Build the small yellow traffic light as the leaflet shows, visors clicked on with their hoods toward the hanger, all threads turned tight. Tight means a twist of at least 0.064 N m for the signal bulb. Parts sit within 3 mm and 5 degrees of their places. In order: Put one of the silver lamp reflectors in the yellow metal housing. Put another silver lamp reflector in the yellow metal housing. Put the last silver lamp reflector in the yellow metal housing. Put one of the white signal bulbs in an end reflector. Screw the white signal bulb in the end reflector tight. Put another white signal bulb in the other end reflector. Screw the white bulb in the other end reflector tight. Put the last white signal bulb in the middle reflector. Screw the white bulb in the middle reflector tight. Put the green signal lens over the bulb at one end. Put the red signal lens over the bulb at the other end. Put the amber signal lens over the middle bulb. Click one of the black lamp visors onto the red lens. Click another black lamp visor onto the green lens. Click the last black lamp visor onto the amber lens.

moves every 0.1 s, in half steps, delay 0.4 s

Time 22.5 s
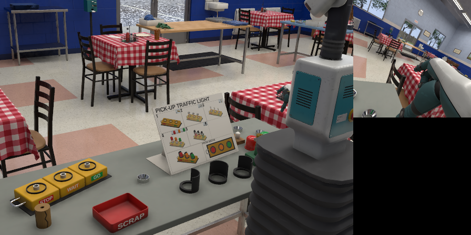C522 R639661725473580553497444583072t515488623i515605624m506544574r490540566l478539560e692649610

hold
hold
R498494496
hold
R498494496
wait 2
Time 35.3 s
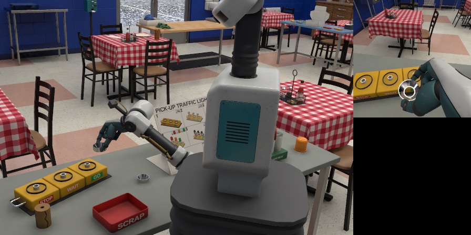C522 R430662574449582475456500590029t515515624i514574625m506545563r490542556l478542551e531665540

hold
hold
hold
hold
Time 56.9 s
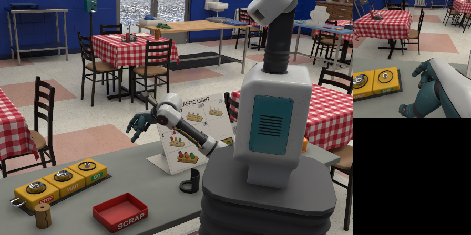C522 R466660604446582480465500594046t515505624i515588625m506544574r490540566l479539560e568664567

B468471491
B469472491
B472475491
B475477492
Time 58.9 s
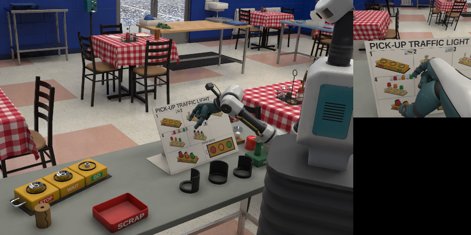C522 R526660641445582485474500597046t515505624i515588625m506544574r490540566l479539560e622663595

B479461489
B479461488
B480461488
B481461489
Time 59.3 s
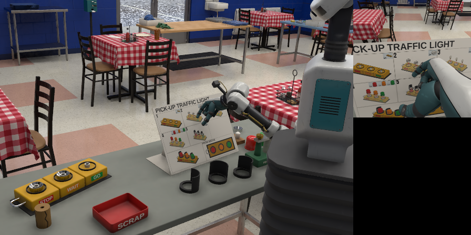C522 R535661654446583486476500597046t515505624i515588625m506544574r490540566l479539560e638664606

B481461490
B481461490
B482464491
B482466491
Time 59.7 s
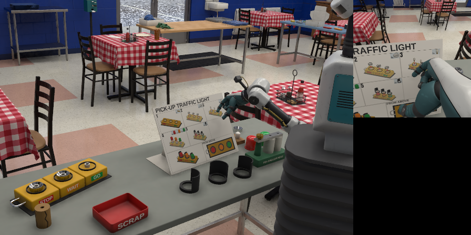C522 R559659670444582488479500598046t515505624i515588625m506544574r490540566l479539560e656664618

B484469492
B486471493
B488475494
B489479495
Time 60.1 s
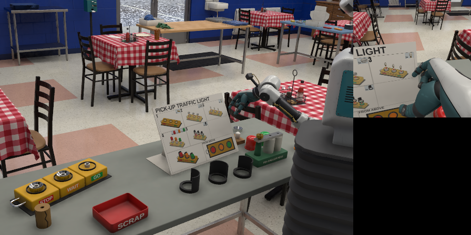C522 R575660685444582490482500598046t515505624i515588625m506544574r490540566l479539560e672664630

B492484496
B494489497
B496493498
hold
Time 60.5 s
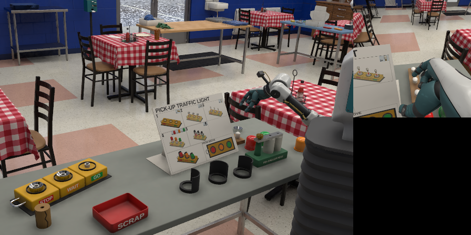C522 R590660696443582491484500599046t515505624i515588625m506544574r490540566l479539560e685664639

hold
hold
hold
hold
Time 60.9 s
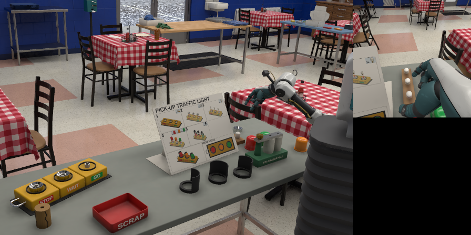C522 R595660700443582492485500599046t515505624i515588625m506544574r490540566l479539560e689664642

R506512515
R502528536500502500500
R501550560
R500562576500504500500
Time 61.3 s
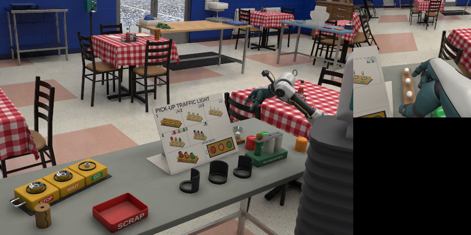C522 R594660699443582492485500599046t515505624i515588625m506544574r490540566l479539560e689664642

R502570588
R501572595500506502500
R501574597
R503572596502506500500
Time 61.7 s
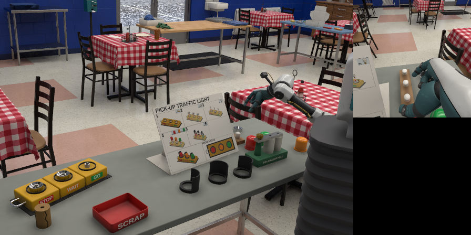C522 R594665706444582492486500599046t515505624i515588625m506544574r490540566l479539560e693662648

R502570590502506500500
R503564580
R504554568502504502500
R504542554502504500500
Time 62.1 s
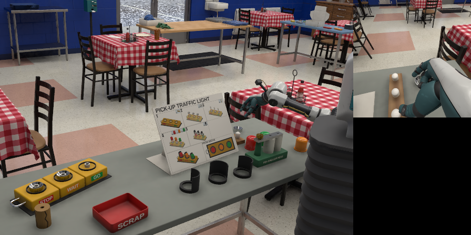C522 R594679725443582493488501599046t515505624i515588625m506544574r490540566l479539560e695658657

R504528538
R504518522
R505508509
hold
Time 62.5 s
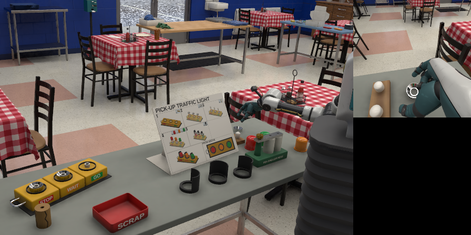C522 R594692742443582494491500600046t515505624i515588625m506544574r490540566l479539560e688655663

R504498500
hold
hold
hold
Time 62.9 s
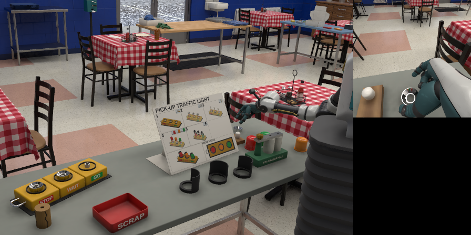C522 R594697749443582495491500600046t515505624i515588625m506544574r490540566l479539560e684653665

hold
R508498497500502502500
R510500497
hold
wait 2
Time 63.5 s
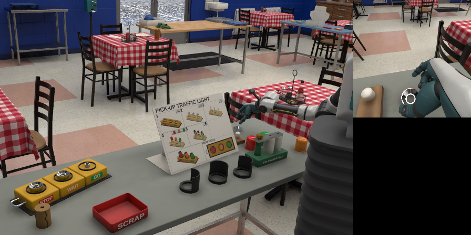C522 R593697749443582495492500600046t515505624i515588625m506544574r490540566l479539560e683653665

R506514497
R508528499
R508542497
R506546497
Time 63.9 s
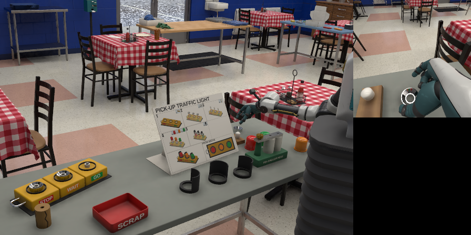C522 R594697749443582495492500600046t515505624i515588625m506544574r490540566l479539560e684653665

R506544495
R506532495
R506516495
hold
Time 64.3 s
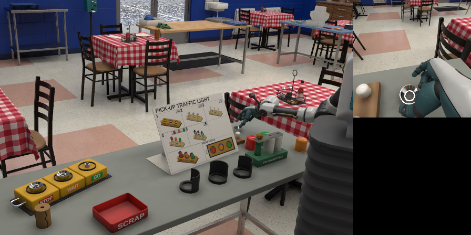C522 R594705749443582495492500600046t515505624i515588625m506544574r490540566l479539560e681654663

hold
hold
R508498497t500512500i500487500
hold
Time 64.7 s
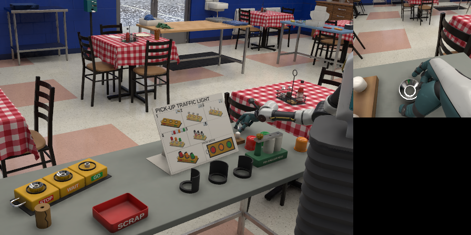C522 R594710749442582495492500600046t515505624i515588625m506544574r490540566l479539560e679654663

Rt500511500i500488500
Rt500508500
Rt500499500i500498500
Rt501504499i501493499m500500498r500500499l500500499
Rt501509499i501487498m500500497r500500497l500500497
Rt501513498i502486498m500500497l501500497
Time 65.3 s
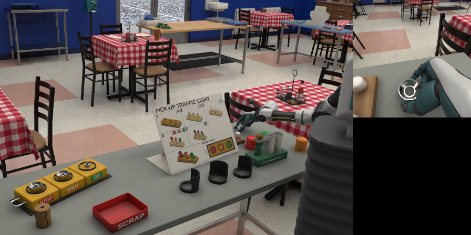C522 R594710749443582495492500600030t515516624i515577625m506544574r490540566l479539560e679654663

R506482497t500515498i501486498m500500497r500500497
R506456497t500516498i501486498m500500497r500500497l501501497
R506422501m500500497
R508394503500502500500m500500497r500500497
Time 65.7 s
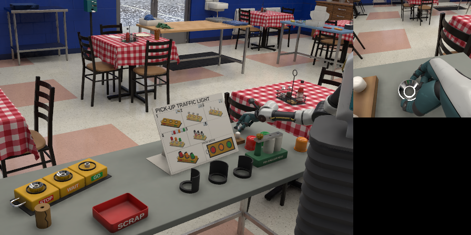C522 R594710749443582495492500600029t515515624i515574625m506544572r490540564l479539557e679654663

R511372507500504498500t501515498i502485497m500500497r500500497l500500498
R511362509
R511360511500504500500m500500497r500501497l500500498
R511360513502504502500
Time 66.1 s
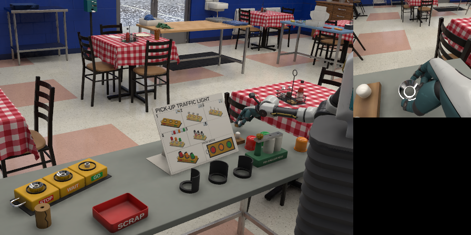C522 R594700749443582495492500600028t515516624i515575625m506544569r490540561l479540555e682653664

R511360513502506500500
R513362513500506500500m500501498r499501499l500501499
R513366511
R515378510500504502500
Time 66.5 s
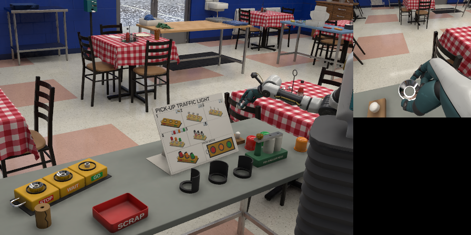C522 R595673751443582497495500600028t515516624i515574625m506544565r490540558l479540553e688649671

R515396508r500501499l500501499
R515420508500504500500
R513448505
R510474503
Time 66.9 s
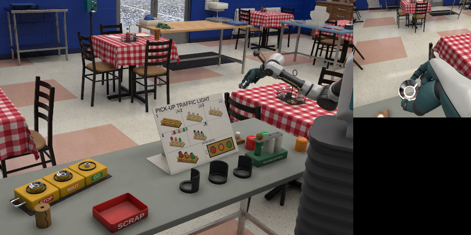C522 R596643754443582499498500600029t515516624i515574625m506545563r490541557l478541552e689637683

hold
hold
hold
hold
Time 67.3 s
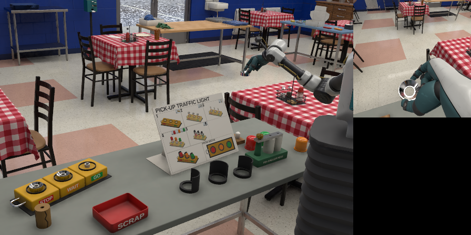C522 R596631755443582499499500600029t515516624i515574625m506545563r490542556l478542551e686633686

hold
B502503504
B506510515
B512521531
B517533547
R495498491 B521541558
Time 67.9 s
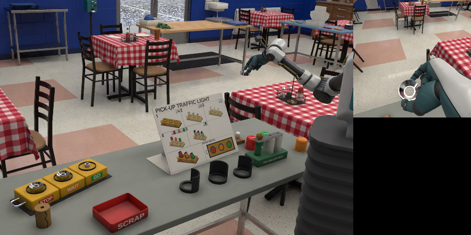C522 R596631755443582499499500600029t515516624i515574625m506545563r490542556l478542551e685633686

B523547565
R500498496 B524549568
R502500502 B523547566
R502502504 B520542559
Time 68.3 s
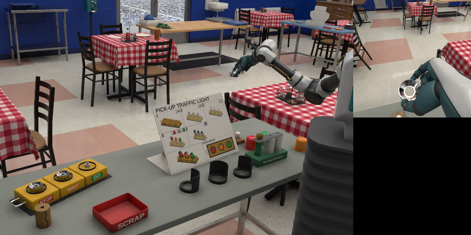C522 R569631740443582493488501599029t515516624i515574625m506545563r490542556l478542551e657634677

B517535550
R505500506 B513525536
R504498504 B507513519
B504505508
